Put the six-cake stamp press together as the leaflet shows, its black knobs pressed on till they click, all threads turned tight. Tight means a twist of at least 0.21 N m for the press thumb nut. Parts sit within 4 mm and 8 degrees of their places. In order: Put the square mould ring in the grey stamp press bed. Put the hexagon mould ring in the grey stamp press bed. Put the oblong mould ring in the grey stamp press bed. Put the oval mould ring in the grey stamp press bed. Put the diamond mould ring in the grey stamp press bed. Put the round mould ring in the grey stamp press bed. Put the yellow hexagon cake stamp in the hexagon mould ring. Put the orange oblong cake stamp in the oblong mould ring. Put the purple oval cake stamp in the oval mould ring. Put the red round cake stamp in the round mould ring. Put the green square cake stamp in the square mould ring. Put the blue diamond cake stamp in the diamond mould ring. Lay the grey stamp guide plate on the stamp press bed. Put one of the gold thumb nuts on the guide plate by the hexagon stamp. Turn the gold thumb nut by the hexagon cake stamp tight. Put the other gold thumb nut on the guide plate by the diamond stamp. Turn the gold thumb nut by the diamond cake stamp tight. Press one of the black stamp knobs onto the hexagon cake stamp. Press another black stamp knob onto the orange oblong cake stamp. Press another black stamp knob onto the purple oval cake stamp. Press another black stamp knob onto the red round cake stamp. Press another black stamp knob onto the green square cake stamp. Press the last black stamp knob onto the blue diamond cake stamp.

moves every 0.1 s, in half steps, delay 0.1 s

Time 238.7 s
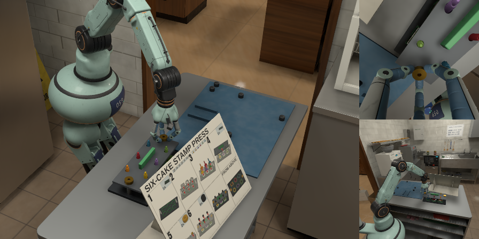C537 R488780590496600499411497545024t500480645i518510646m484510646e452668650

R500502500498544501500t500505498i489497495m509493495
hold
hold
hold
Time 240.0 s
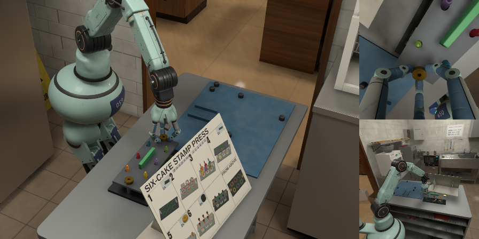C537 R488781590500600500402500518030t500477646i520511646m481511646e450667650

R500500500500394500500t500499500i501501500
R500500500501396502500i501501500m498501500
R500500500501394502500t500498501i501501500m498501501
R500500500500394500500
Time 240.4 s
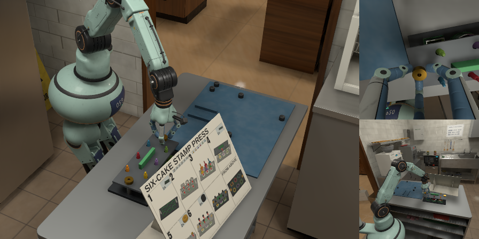C537 R488781590500600500418500442033t500476646i521513646m479512646e451667650

R500500500500394500500
R500500500500396500500i501500500
R500500500501394502500
R499500498501396502500
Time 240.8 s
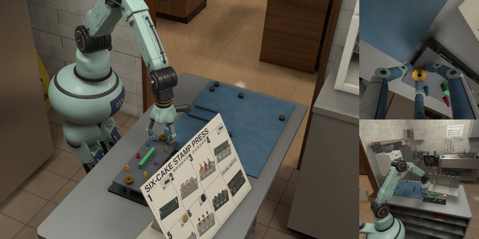C537 R488781590500600500475500403035t500474646i522513646m478513647e450667650

R500500500500394500500
R500500500500396500500
R500500500500396500500
R500500500501396502500
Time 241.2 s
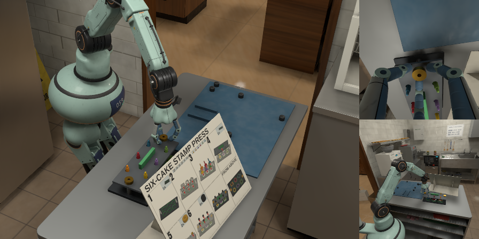C537 R488781590500600500552500414036t500474646i522513646m478513647e450667650

R500500500499394503500
R500500500500394500500
R500500500500394500500
R500500500501394502500
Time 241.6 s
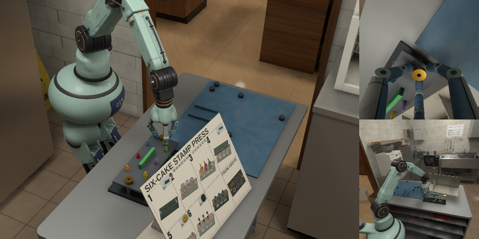C537 R488781590500600500599500487036t500474646i523513646m478513647e450667650

R500500500501396502500
R500500500500396500500
R500500500500394500500
R500500500498394501500
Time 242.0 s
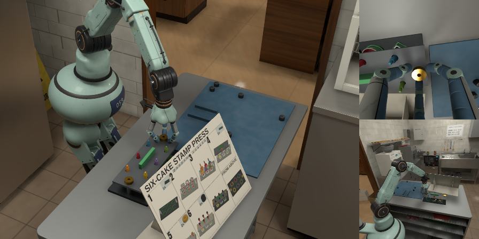C537 R488781590500600500585500553036t500474646i523513646m478513647e450667650

R500500500498396501500
R500500500501396502500
R500500500501398502500
R500500500500408500500
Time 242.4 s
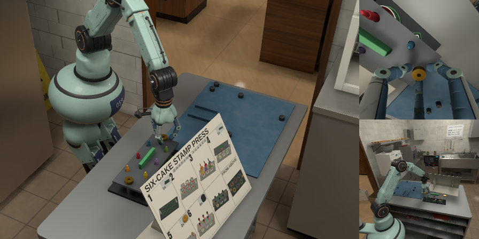C537 R488781590500600500511500599036t500474646i523513646m478513647e451667650

R500500500500426500500
R500500500500456500500
hold
hold
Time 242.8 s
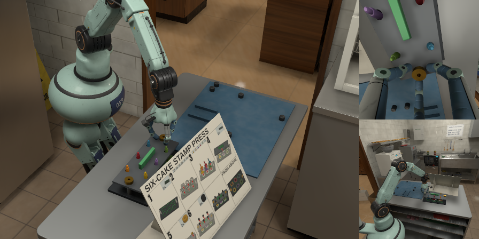C537 R488781590500600500466500594036t500474646i523513646m478513647e450667650

hold
R500500500500504500500t500505500i496498500m505497500
R500500500500508500500
R500500500500512500500t500505500
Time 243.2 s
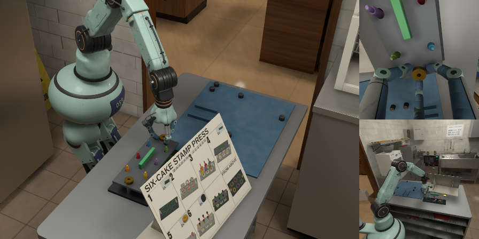C537 R488781590500600500468500595032t500477647i521512646m479512647e450667650

R500500500500512500500t500501500i499499500m502499499
R500500500500514500500t500504498i496497498m505497497
R500500500500520500500t500503498i496498498
R500500500500540500500t500505498m505497498
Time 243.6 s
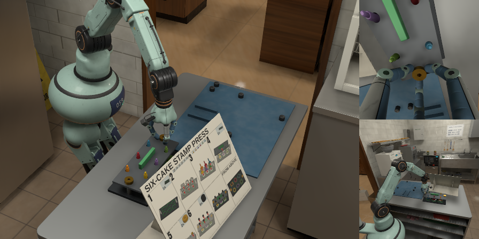C537 R488781590500600500478500598026t500479646i519510646m483511646e451667650

R498500501500564500500i495498498m505496498
R498500501500586500500t500506498i494497498m506496498
R498500501500598500500i493496497m507495497
R500500500499604498500t500508497i492496497m508495496
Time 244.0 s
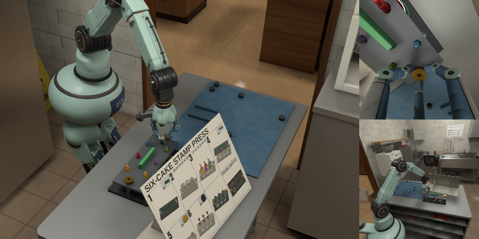C537 R488781590500600500530500595025t500479646i518510646m483510646e451667650

R501500502499606498500i491495496m509494496
R501500502500604500500t500509497m509494496
R500500500500604500500
R500500500499606498500
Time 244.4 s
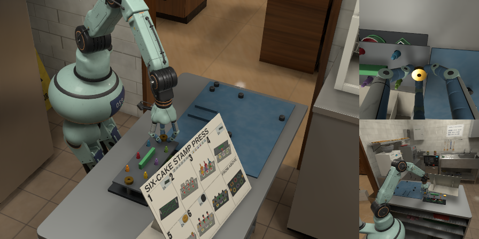C537 R488781589500600499589501546024t500480646i518510645m483510646e451667650

R501500502501606497500
R501500502501604497500
R500500500500604500500
R500500500500606500500
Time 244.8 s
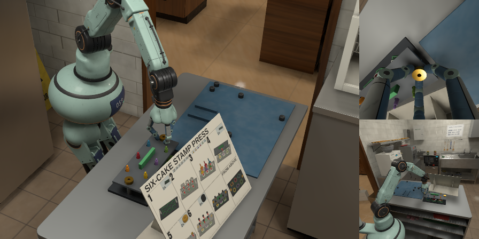C537 R488781590500600499595500468024t500480646i517510646m483510646e451667650

R501500502499606498500
R500500500499606498500
R502500499499604498500
R502500499499604498500
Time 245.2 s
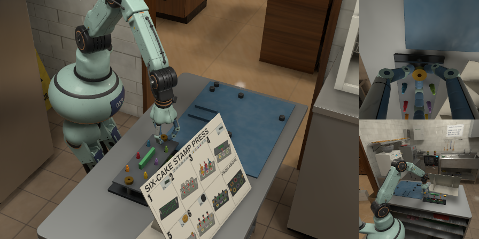C537 R488781590500600499543500410024t500480646i518510646m483510646e451667650

R502500499499604498500
R502500499501604497500
R500500500501604497500
R500500500500606500500t500507497i492495497m508494496
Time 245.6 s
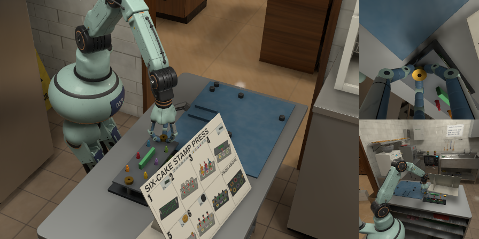C537 R488781590500600500467500406024t500480646i518510646m483510646e450667650

R500500500500606500500
R500500500500604500500
R499500498500604500500i492495496
R500500500499604498500t500507497i492496496m507495497
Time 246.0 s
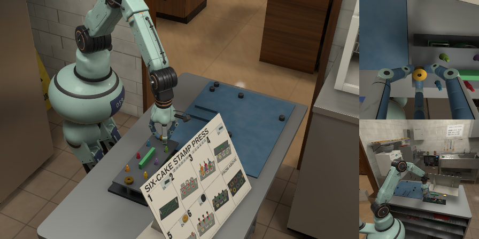C537 R488781590500600500410500457024t500480646i518510646m483510646e451667650

R500500500499606498500i493496497
R500500500500606500500
R500500500500602500500
R500500500500592500500
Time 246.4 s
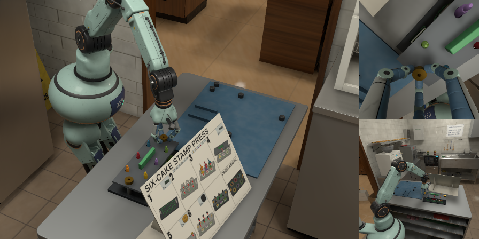C537 R488781590500600500406500535024t500480646i518510646m483510646e451667650

R500500500500574500500
R500500500500544500500
Rt500506497i494497497m505496497
Rt500504498i495498498m503496498
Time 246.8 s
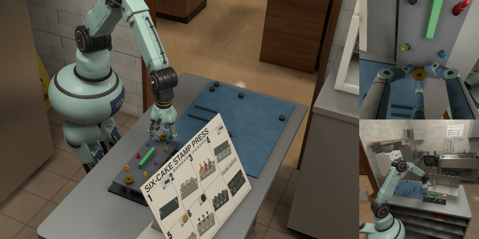C537 R488781590500600500430500572024t500480646i518510646m483510646e451667650

Rt500505498
Rt500504499i496498499m503497499
Rt500502500i499499500m501499500
R500498500t500499500i501500500m499501500
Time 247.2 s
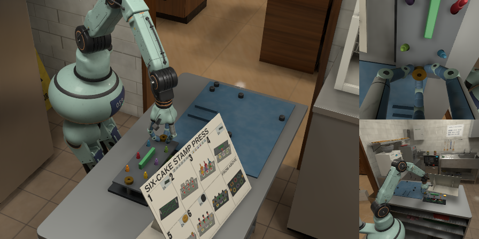C537 R488781590500600500431500572025t500479647i518510646m483510646e451667650

R498498501500494500500t500497500i503501500m498502500
R500500500500482500500t500496500i503502500m497502500
R500500500500460500500
R500500500500438500500m497501500
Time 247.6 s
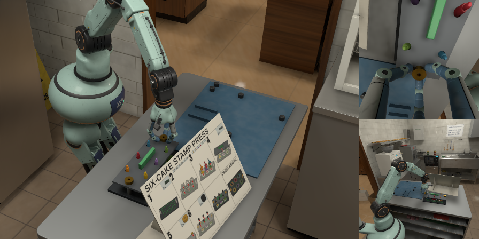C537 R488781590500600500420500561032t500475647i521512646m480512647e451667650

R500500500500416500500i501501500m498501500
R500500500500402500500
R500500500500396500500
R500500500499396503500t500499500
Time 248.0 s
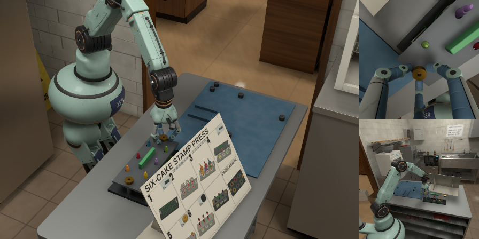C537 R488781590500600500400500505034t500475647i522512647m478513647e450667650

R500500500499396503500
R500500500500394500500
R499500498502396499500
R499500498501396502500
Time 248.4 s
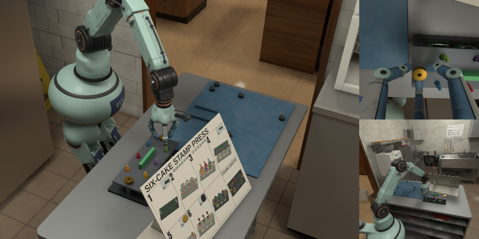C537 R488781590500600499427500432035t500474647i522512647m478513647e451667650

R500500500501396502500
R501500502500396500500
R500500500500396500500
R500500500500396500500
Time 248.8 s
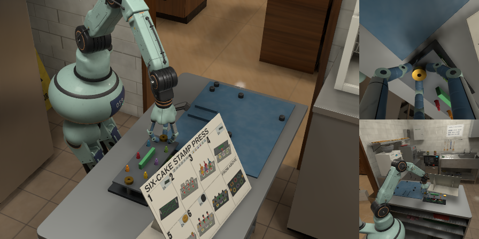C537 R488781590500600499506499400035t500474647i522512647m478513647e450667650

R500500500501396502500
R500500500501396502500
R500500500500396500500
R500500500500396500500
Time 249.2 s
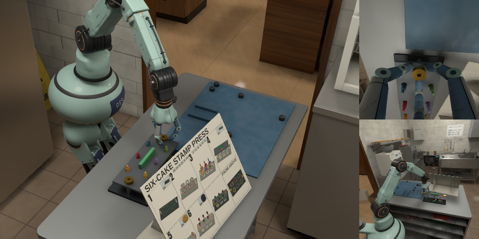C537 R488781590500600500569500427035t500474647i522512647m478513647e451667650

R500500500501396502500
R500500500501396502500
R500500500500394500500
R500500500500396500500
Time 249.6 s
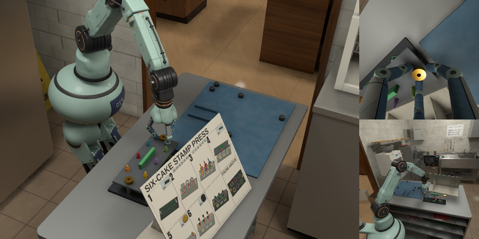C537 R488781590500600500600500507035t500474647i522512647m478513647e450667650

R500500500498396501500
R500500500498396501500
R500500500501396502500
R500500500501396502500
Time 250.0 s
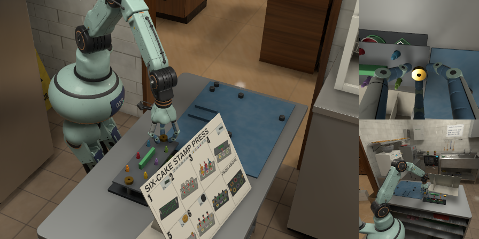C537 R488781590500600500565500576035t500474647i522512647m478513647e450667650

R500500500500396500500
R500500500500396500500
R500500500500408500500
R500500500498426501500
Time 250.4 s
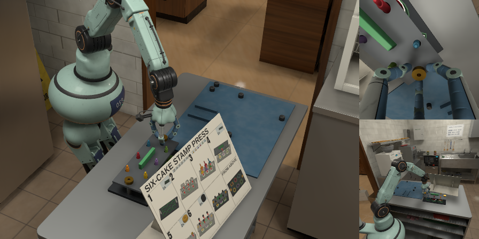C537 R488781590500600500495500600035t500474647i522512647m478513647e450667650

R500500500498458501500
hold
R500500500500498500500
hold
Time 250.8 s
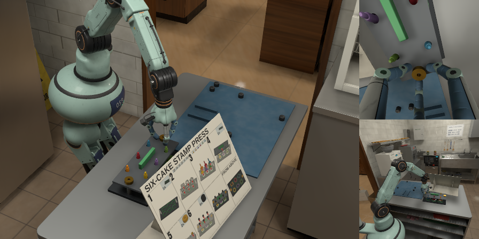C537 R488781590500600499476501597035t500474647i522512647m478513647e450667650

hold
R500500500500506500500t500506500i496498500m504497500
R500500500500510500500
R500500500500510500500i496498500m504498500
R500500500500510500500t500504498i496498498m505498498
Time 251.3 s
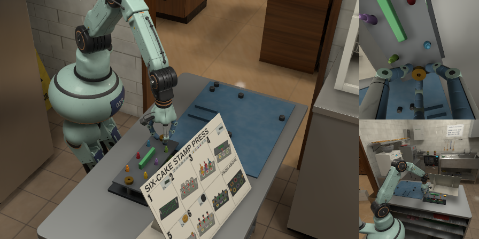C537 R488781590500600499480501598029t500478647i520511647m480511647e450667650

R500500500500514500500t500506497i492496497m508496496
R500500500500520500500t500505498i495497498m506496497
R500498500500540500500t500505498i494497498m506495497
R500498500500564500500t500505498i494497497
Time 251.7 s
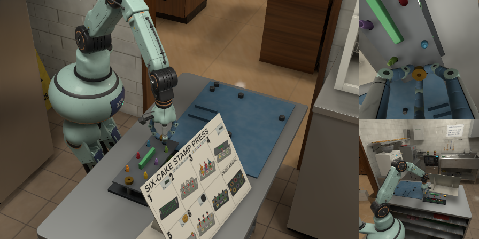C537 R488781590500600499495501600025t500480646i518510646m482511646e451667650

R500500500500584500500
R500500500499596498500t500506498i493497497m507495497
R500498500499602498500t500507497i492496496m508494496
R498498501501604497500t500508497i491496496m509493496
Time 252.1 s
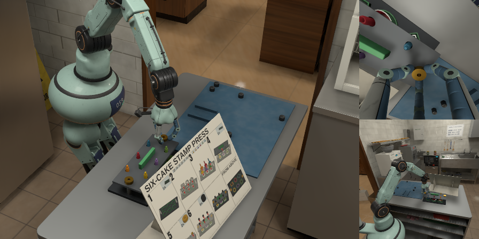C537 R488781590500600499548501588025t500480646i518510646m482510646e451667650

R500500500502602499500i490495496
R500498500500602500500m509493495
R500498500500602500500
R498500501499602498500
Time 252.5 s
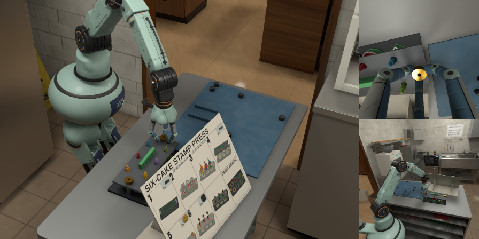C537 R488781590500600499598500519024t500480646i517510646m483510646e451667650

R498500501499602498500
R501498502500602500500i491496496m508494496
R501500502500602500500
R500500500499604498500
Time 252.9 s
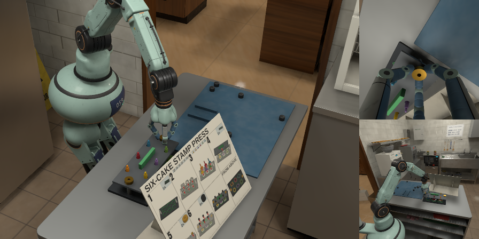C537 R488781590499600499588500453024t500480646i517510646m482510646e451667650

R500498500499604498500t500507497i493495496
R500500500499602498500
R500500500499602498500
R500498500499602498500
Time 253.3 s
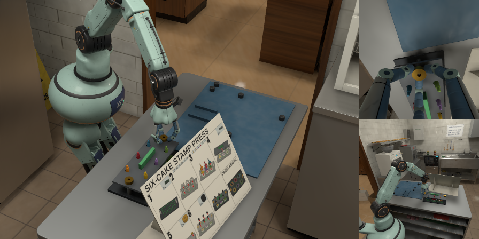C537 R488781590500600499521499402024t500480646i517510646m482510646e451667650

R500500500499604498500i491495496m509493495
R500500500500602500500
R500498500500602500500
R502500499499602498500
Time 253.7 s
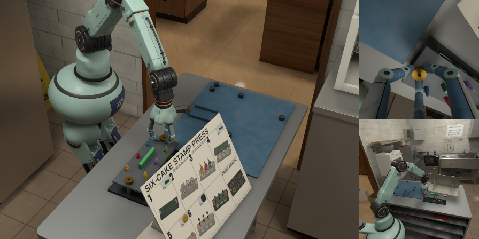C537 R488781590500600499454499411024t500480646i518510646m483510646e451667650

R500500500499604498500
R500498500499604498500
R502500499500602500500
R500500500500602500500
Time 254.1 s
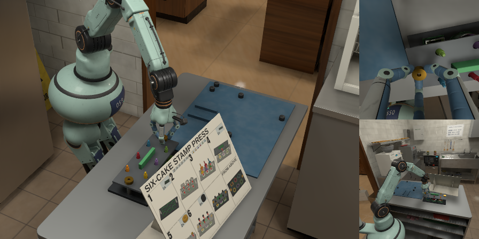C537 R488781590500600500402500479024t500480646i517510646m482510646e451667650

R500498500499600498500
R500500500499600498500
R500500500500590500500
R500498500500572500500
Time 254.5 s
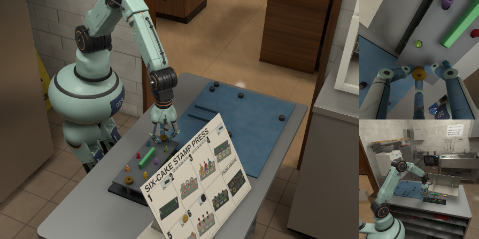C537 R488781590500600500414500551024t500480646i517510646m482510646e451667650

R500500500500542500500
R500500500500516500500i492496496m507495496
Rt500505498i494497498m505495498
hold
